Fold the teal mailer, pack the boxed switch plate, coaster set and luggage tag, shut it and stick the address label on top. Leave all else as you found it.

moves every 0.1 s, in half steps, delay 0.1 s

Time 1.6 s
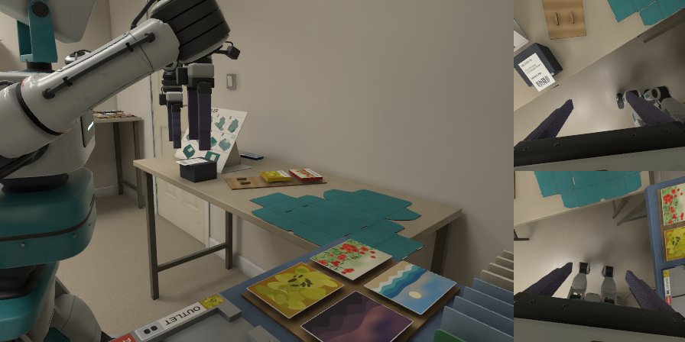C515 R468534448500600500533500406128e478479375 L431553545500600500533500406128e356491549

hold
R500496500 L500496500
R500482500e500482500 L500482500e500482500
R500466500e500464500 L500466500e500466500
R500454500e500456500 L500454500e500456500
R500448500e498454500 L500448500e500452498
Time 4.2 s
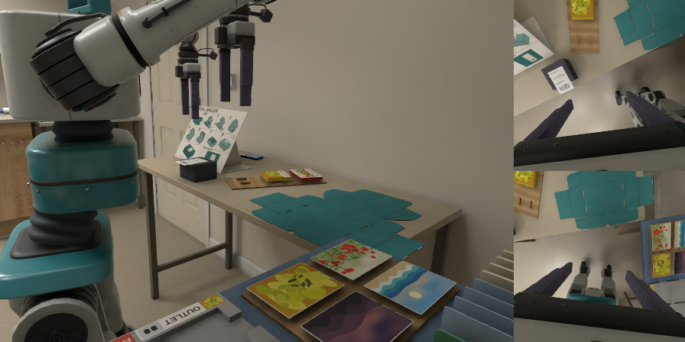C515 R492511470500600500543500410128e511456398 L445530561500600500543500410128e370468557

B563502532
B560502530
B555501527
B547501523
B538501519
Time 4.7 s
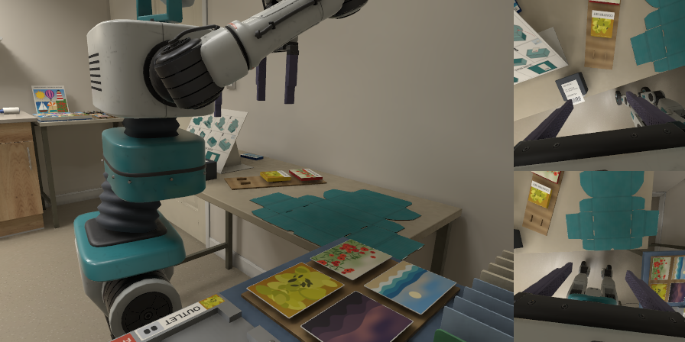C515 R515512494500600500553500415128e541456424 L459530580500600500553500415128e384468568

B527500514
L500500498 B514500508
L499498496
R497498497
hold
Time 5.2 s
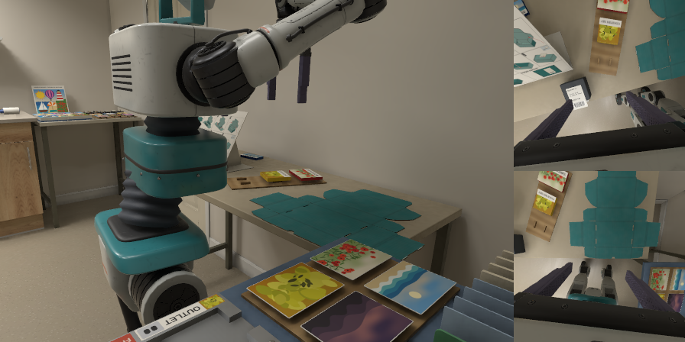C515 R520511500500600500555500416128e548457431 L461530584500600500555500417128e387468570

hold
hold
hold
hold
hold
R494502501501500504500
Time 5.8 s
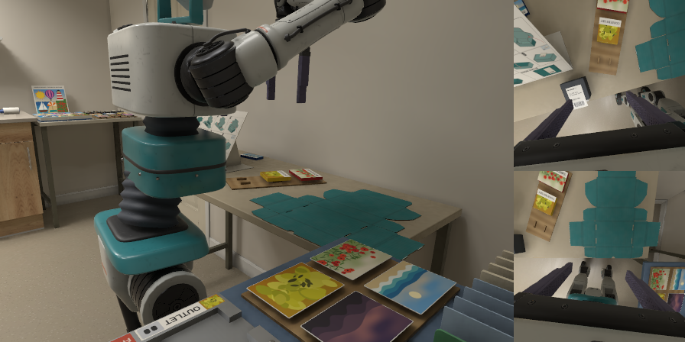C515 R520511500500600500555500416128e548457431 L461530584500600500555500416128e387468570

R484504504502502508500
R474504504503504514500e503504497
R463504507503508522500e504504493
R451504510504510528500e508508492
R439500512506512534500e512512489
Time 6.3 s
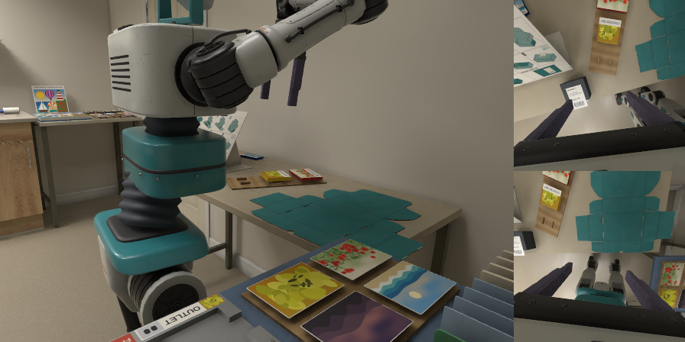C515 R512513501484599503549511414128e549458430 L461530584500600500555500416128e387468570

R429492515506516542500e513514487
R424482516505520548500e515516484
R421472521505524554500e517520484
R420458527502530559500e517522484
R423442532499534564500e516524482
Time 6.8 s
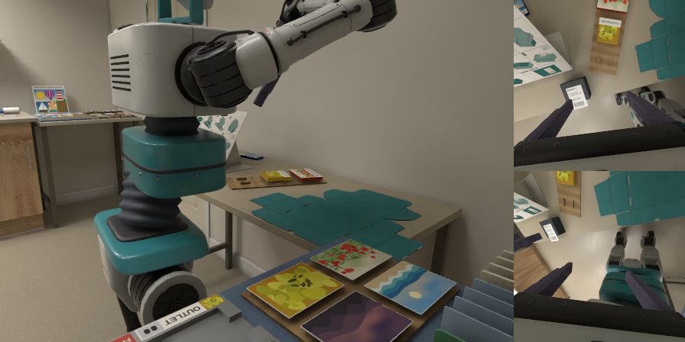C515 R491506507444581515520531407128e553462426 L461530584500600500555500416128e387468570

R433426538496538569500e518526479
R449412545493544576500e519528477
R472400554488548579500e520530473
R501394564482550582500e518532473
R531396571477554586500e518534471
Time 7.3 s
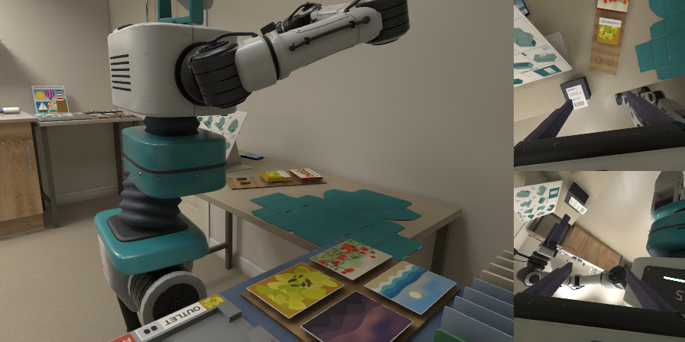C515 R480482520415532541461514409128e557469420 L461530584500600500555500416128e387468570

R563408576470558589500e517534469
R596428578464558591500e516536472
R619458577461560589500e514536472
R625496575458558582500e511532477
R620532564454556575500e508528484
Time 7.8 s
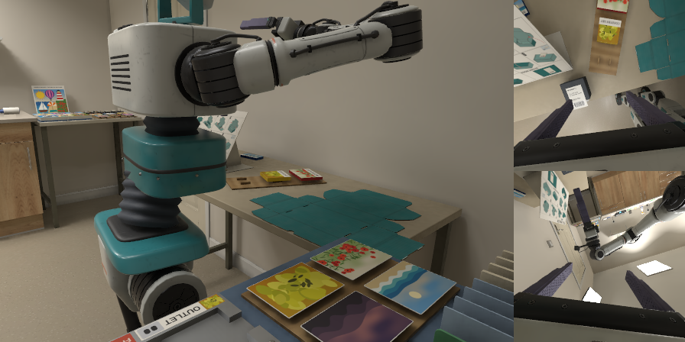C515 R506467541442492581437441449128e561477413 L461530584500600500555500416128e387468570

R617562551453554569500e507526486
R613590535450554565500e505524488
R605614516447552564500e505522486
R593638494444550560500
R580650473443550557500
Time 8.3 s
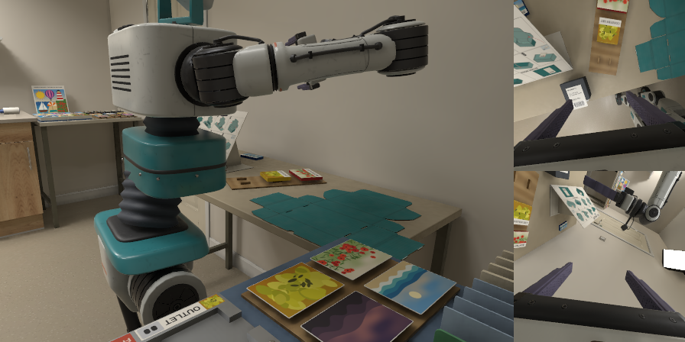C515 R535493548488515598478403512128e563484409 L461530584500600500555500416128e387468570

R563658452441548553500e504520489
R544658432440546549500e504520489
R525654414441542545500e502514489
R511646401439540539500e502514491
R499634389440536535500e501516496
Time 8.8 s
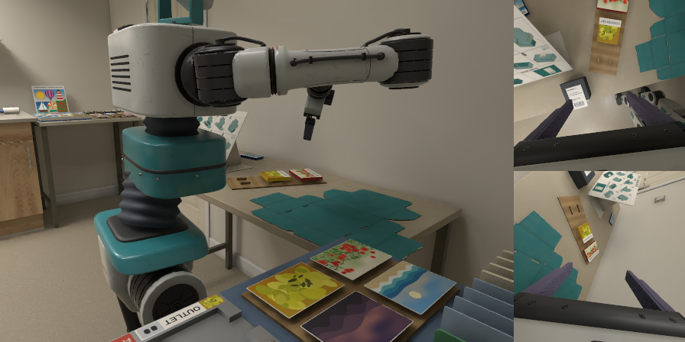C515 R545535528508565576535427559128e563489406 L461530584500600500555500416128e387468570

R486616382441532530500e502512491
R479598377444528525500e501512494
R473580379447524521500e501510494
R470564384449522518500e500506500
R472550390454518515500e500506498
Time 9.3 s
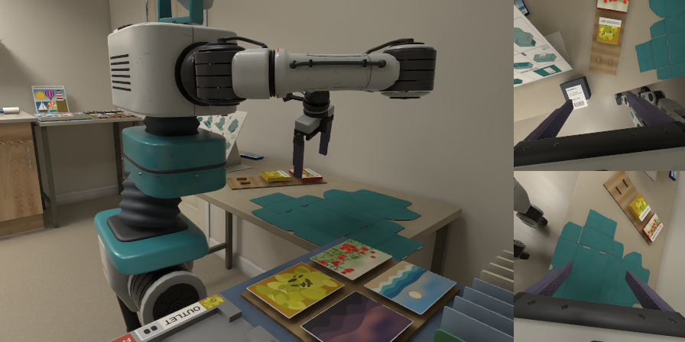C515 R540559499504593537563469571128e564492403 L461530584500600500555500416128e387468570

R473534402460514512500e501508496
R475524413463510511500e500508500
R481516426469508507500e500508502
R483512438475506506500
R487506454481506505500
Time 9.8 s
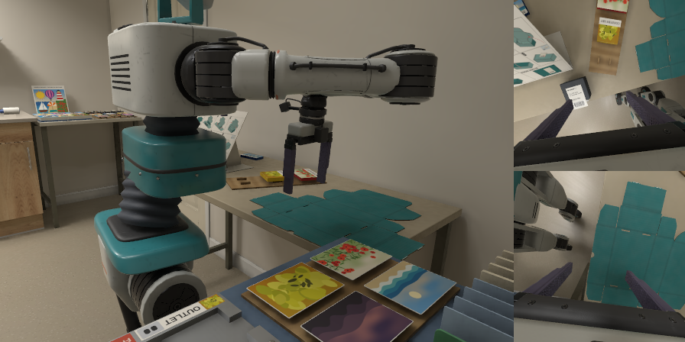C515 R533567473496600502573502568128e564494402 L461530584500600500555500416128e387468570

R492504467486504503500
R496500484
R499500494498500500500
hold
hold
hold
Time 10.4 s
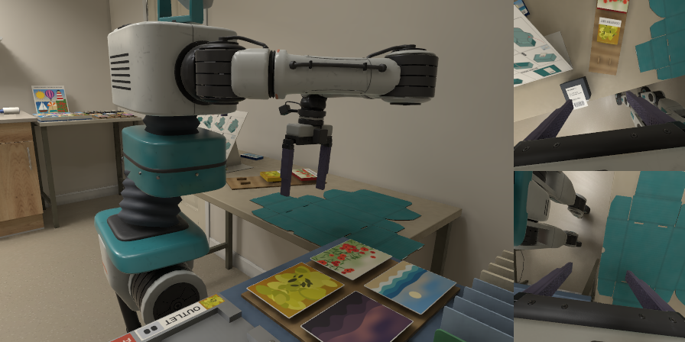C515 R532568468495600496575507566128e564495401 L461530584500600500555500416128e387468570

hold
L500502502500500498500
L499504504499500494500
L499506506496498493500e485522499
L501508506496498491500
L506510507495500487500e482532500
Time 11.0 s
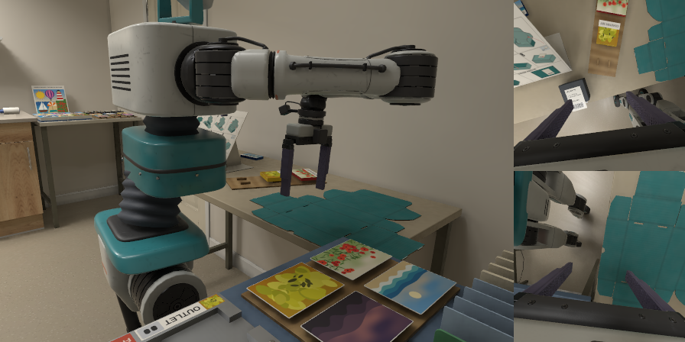C515 R532568468495600496575507566128e564495401 L461531585506600498556495417128e384473570

L508514506492500485500e480536501
L512516505492500483500e482546502
L519518502492502481500e486550503
L528520497491506480500e493556506
L537520493491508480500
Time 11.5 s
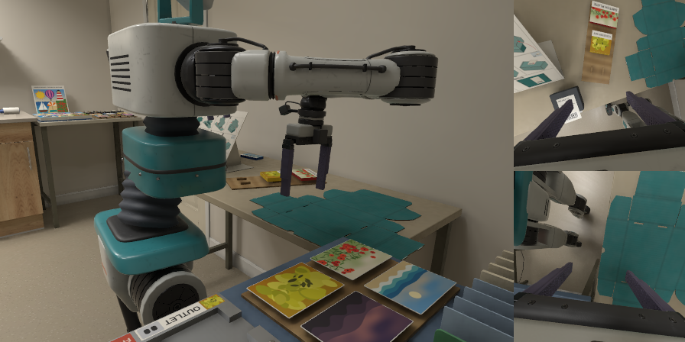C515 R532568468495600496575507566128e564495401 L465536586522597490552479417128e380486571

L549520489493510477500e511568510
L559518482492514475500e518578514
L574516472492518475500e530572515
L588510465494522475500e547568518
L599508456494526475500e560564519
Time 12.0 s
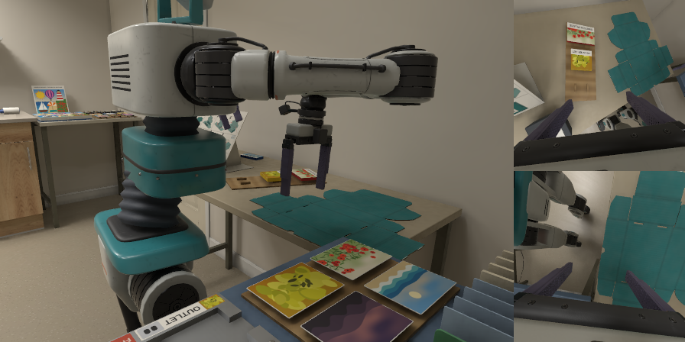C515 R532568468495600496575507566128e564495401 L483540580541589478532463413128e388505575

L607510448494530475500e574558517
L619514437494534477500e592552517
L626522425495536479500e606542514
L624528417498538482500e611532509
L617534413501538487500e615520501
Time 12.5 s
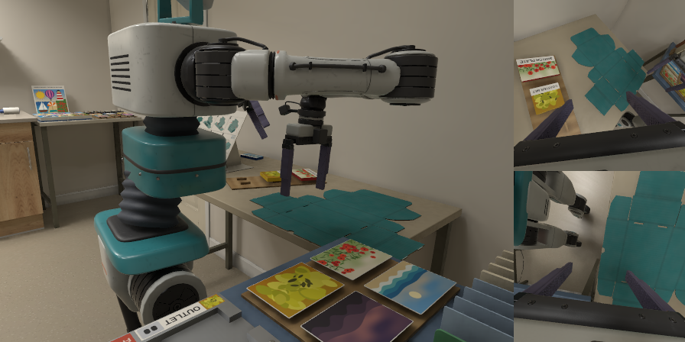C515 R532568468495600496575507566128e564495402 L515545561546578458494456410128e414518579

L610540408504538491500e616512493
L601542406509538494500e614498487
L589542409515536494500e610492480
L578538414519536493500e603484476
L570538422521534495500e596476471
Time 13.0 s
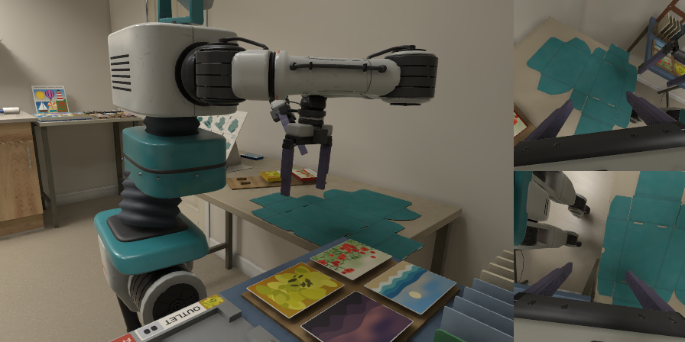C515 R532568468495600496575507566128e564495402 L542556536534581452459466415128e446517575

L560534432523532494500e587470469
L552530442523530494500e577466468
L544526453526528496500e568466465
L536522463526524496500e560470465
L532518470523522494500e550474468
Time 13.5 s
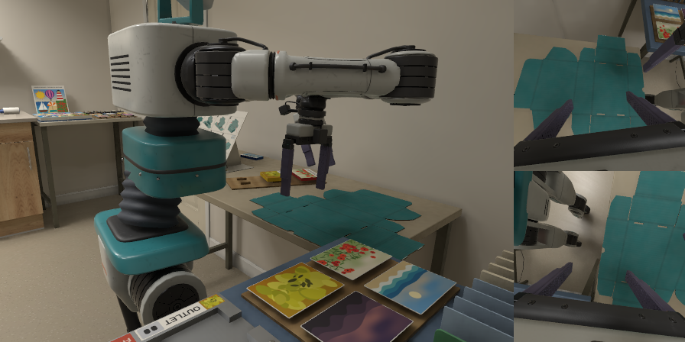C515 R532568468495600496575507566128e564495402 L555563522525589462437485424128e464510567

L528514479519518495500e539474472
L522510487518514496500e533478476
L517506492514510497500e523482482
L511502495510508498500e514484489
L505502497
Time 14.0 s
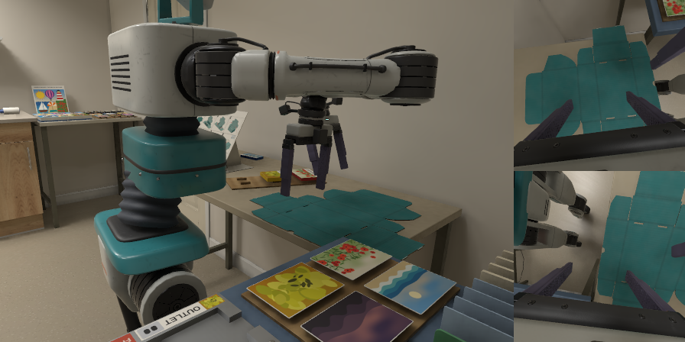C515 R532568468495600496575507566128e564495402 L561567517523594474426499433128e475503559

hold
L500500500500500500500
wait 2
R500510500500500500460 L500524498500500500480
R500520502500500500460 L500548498
R500526502498500500460 L500568500
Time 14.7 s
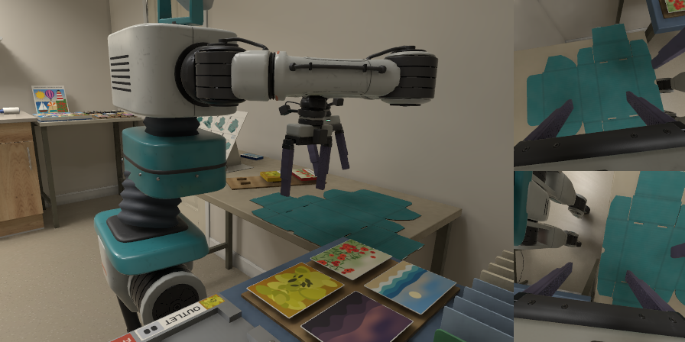C515 R532569468495600496575507566128e564496402 L561570517523594474425500434128e475505559

R502528500 L500578500
R502530500500500500460 L498584499
R502532501500500500460 L498582499
R502532501500500500460 L500572500e501528487
R500530502500500500460 L500558500
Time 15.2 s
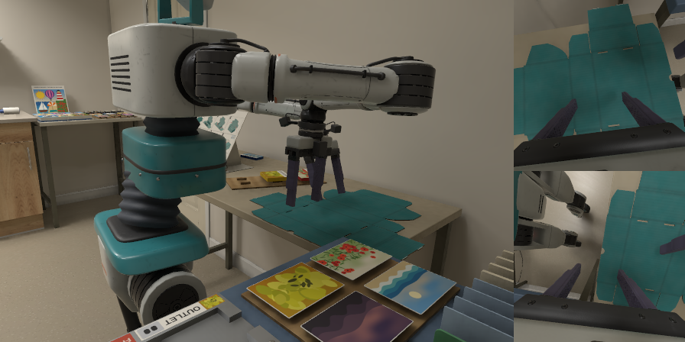C515 R533577469494600495575508566088e563500403 L561591517522594474425500434108e475516555

R500530500500500500460 L500538500
R500530502501500498460 L500524500
R500530502502500500460 L505510503
R502530500500500500474 L505510505
R504532501 L513510511
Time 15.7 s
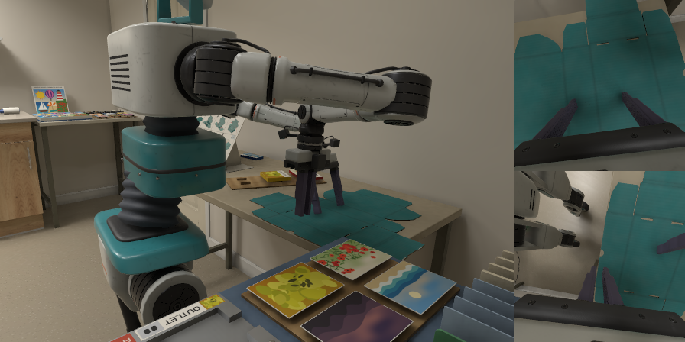C515 R532585469495600495575507566000e563504403 L562598517523594474425500434108e476518554

R503530503 L518510516
R502526501 L521510520
R502520500 L519510520
R502510500 L514510515
L509510512
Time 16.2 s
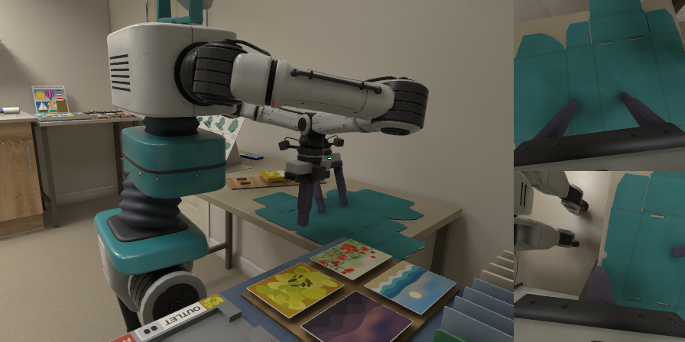C515 R533592469495600495575507566000e563507404 L566598520523594474425500434108e478518551

hold
hold
hold
R498514500 L501512504
R495528497500502500500 L500516502
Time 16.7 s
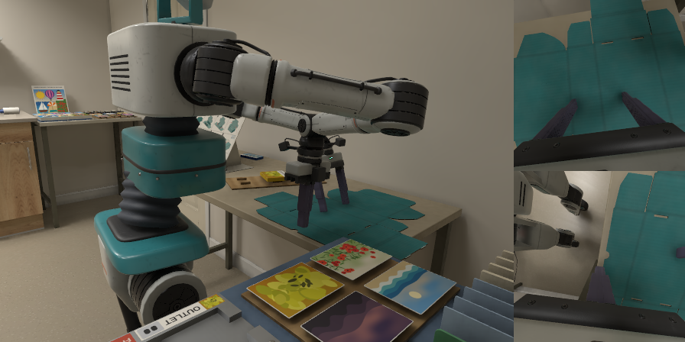C515 R533592469495600495575507566000e563508404 L567598521523594474425500434108e479518550

R495534495e499510502 L499518502
R497532497 L499522502
R500524498500502500500
R500516500
R508508506
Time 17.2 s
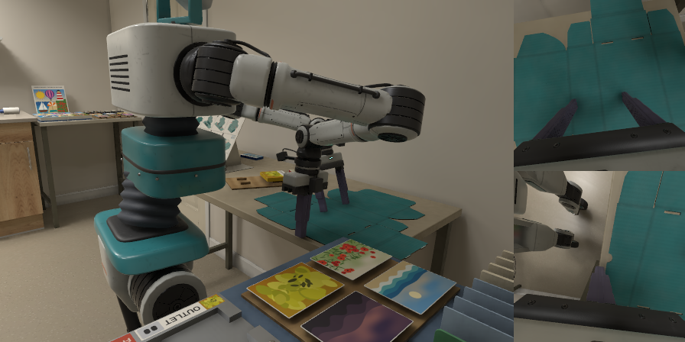C515 R531600468495600495576507565000e562511404 L567598521523594474425500434108e479519550

R513506511
R515500513505500495500
R513494511511500487500
R508486506516500482500
R508480508518500479500
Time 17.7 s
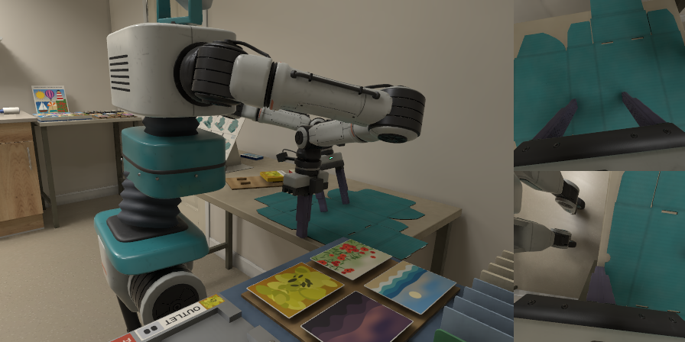C515 R533599469500600500576500565000e562510403 L567598522523594474425500434108e479519550

R511476510520500479500
R513474511520500479500
R515472513518500481500
R516468517515500484500
R519468520 L496522499
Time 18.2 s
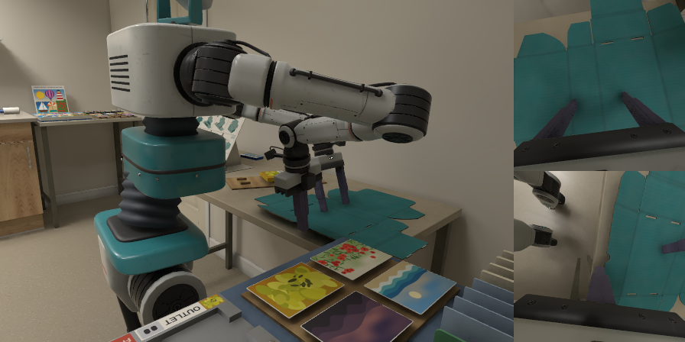C515 R534594469516598514574479564000e562509399 L567598522523594474425500433108e479519549

R524470523
R529476526503500497500
R534480529501500498500
R537486534499500502500e504480516
R542492537494500510500
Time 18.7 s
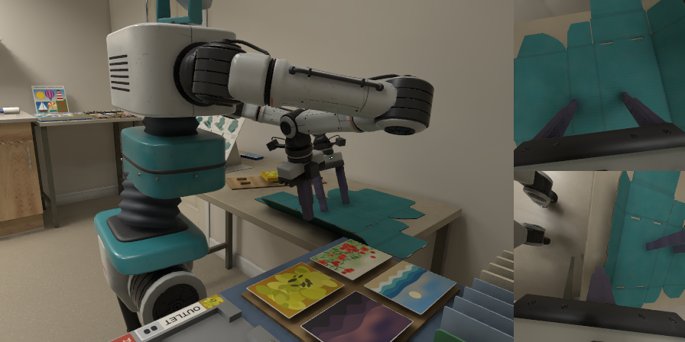C515 R538586473519597515573476563000e563504400 L567598522523594474426500433107e479519549

R547500542493502512500
R549512544491502512500
R544510537484500518500
R543508533481500523500
R538514530487500515500
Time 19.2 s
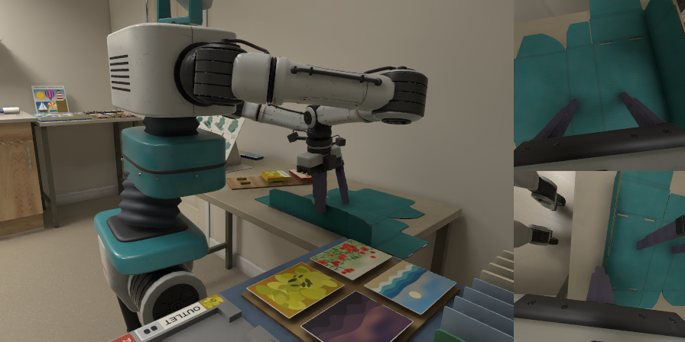C515 R548586483505600503576495565000e563503411 L567598522523594474426500433107e479519549

R533522525497502505500
R525524519
R517522510
R501508496502516500500
R483492481504530499500
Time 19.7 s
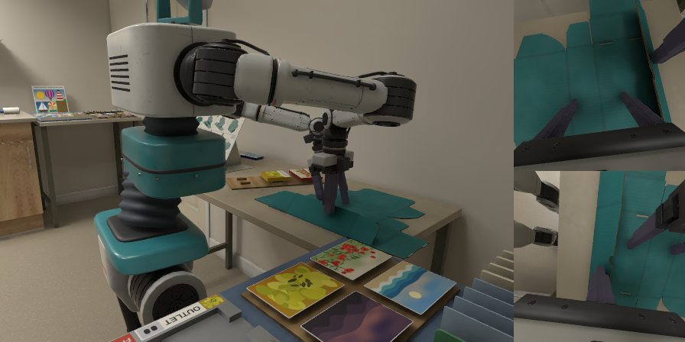C515 R554589488500600500577500564000e562505414 L567598522523594474426500433107e479519549

R473480472506536499500e505486462
R467474467506538499500
R465474463506540501500
R464478459506540501500
R469486454506538501500
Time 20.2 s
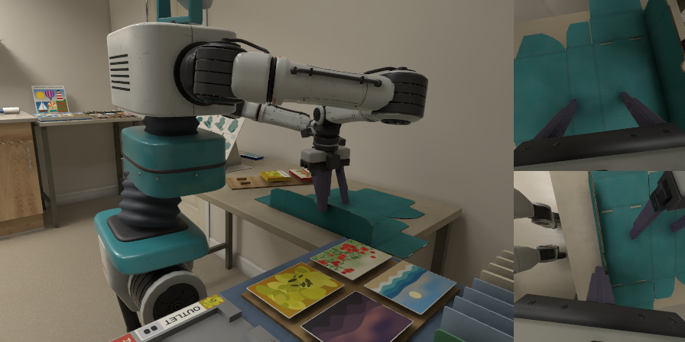C515 R546584479502600506594496534000e563503402 L567598522523594474426500433107e479518549

R476492450506538501500
R491498447506538501500
R511502444504536501500
R526506446504536501500
R536506452506536501500
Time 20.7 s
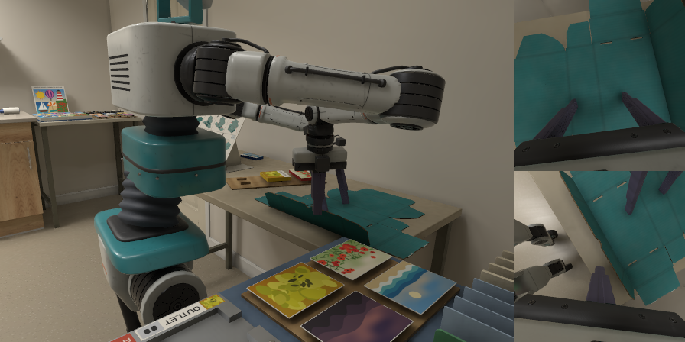C515 R542582466505599511600495502000e562503388 L567598522523594474426500433107e479518549

R539506456506538501500
R541506455506538501500e478492442
R541506455504536501500
R541506457506536499500
R541508457506538499500
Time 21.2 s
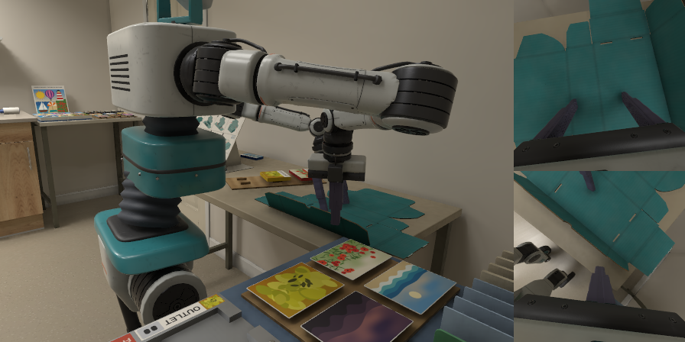C515 R554583452510598514593496464000e554502368 L567598522523594474426500433107e479518549

R541510457506538501500
R544514461506536501500
R543518465506536499500
R537516475504534499500
R527514485504530499500
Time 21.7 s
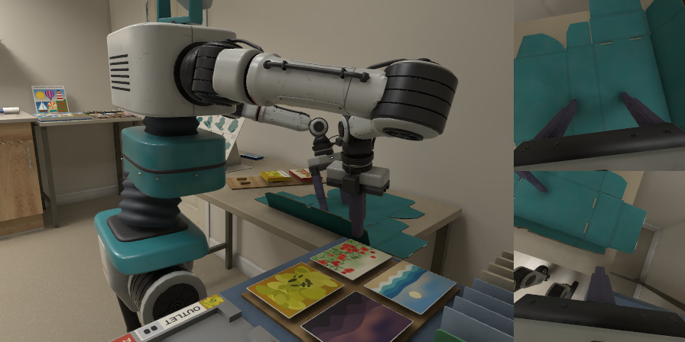C515 R565587442516597516575499433000e548502358 L567598522523594474426500433107e479518549

R517510494504520499500
R509508496502510500500
R504504499500504500500
hold
hold
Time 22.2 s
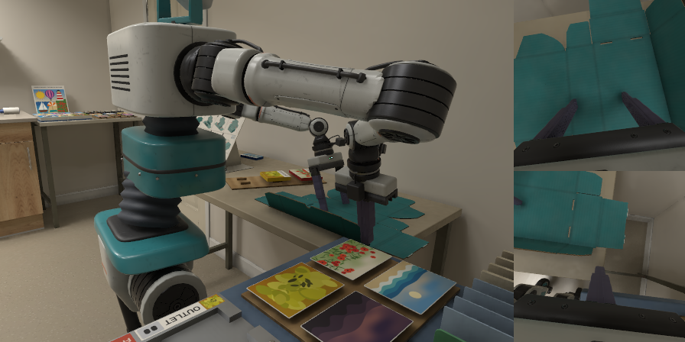C515 R568588440518597516565500424000e548503358 L567598522523594474426500433107e479518549

hold
R507518529
R515532556500498502500
R526522566e538512563
R535504562500498500500
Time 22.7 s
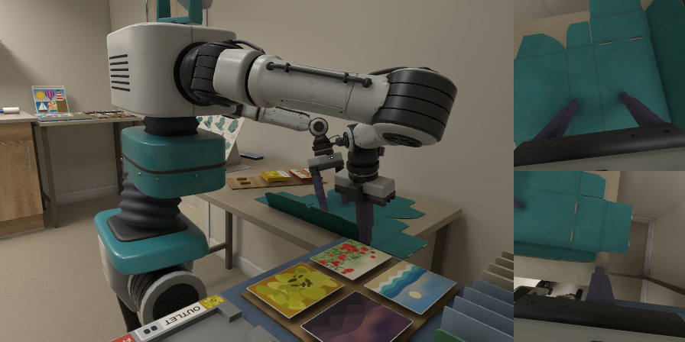C515 R570592448517597516566501425000e554505367 L567598522523594474426500433107e479518550

R533496562
R523496564
R508498568
R495502567
R481508558
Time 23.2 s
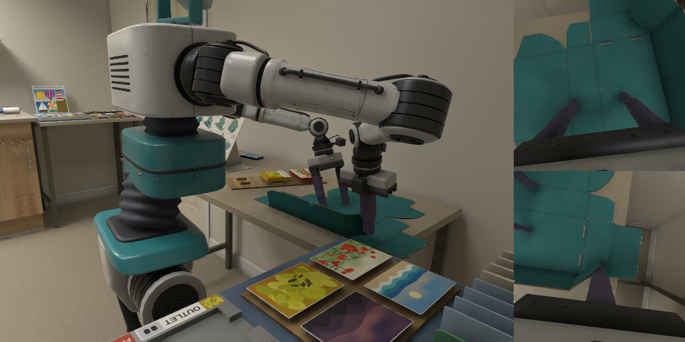C515 R575591465518597516566500425000e560507383 L567598522523594474426500433107e479519550

R471514544
R469516532e506506534
R467514524
R471514517
R474514510
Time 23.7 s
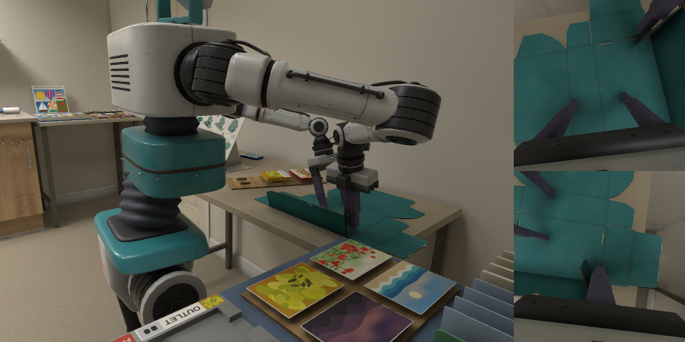C515 R567594475518597516566500425000e561510392 L567598522523594474426500433107e479518549

R481512505
hold
R529498493
R566492482
R582486472
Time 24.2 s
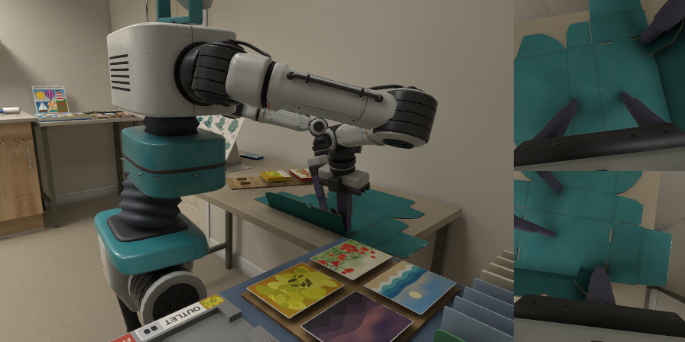C515 R568595475518597516566500425000e561510391 L567598522523594474426500433107e479518549

R583484470
R587484486496500501500
R590488506494500499500
R588492524494500499500e510492553
R586496533494500499500e510494570
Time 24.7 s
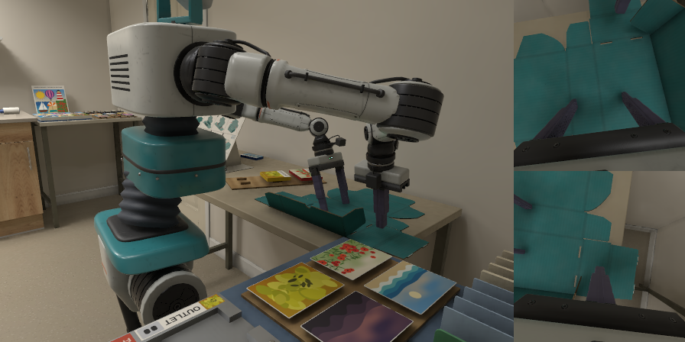C515 R591591472517598513566499425000e562507394 L567598522523594474426500433107e479518550

R583500540494500499500
R577510539494502499500
R557530532494502499500
R534548521494500499500
R516546508
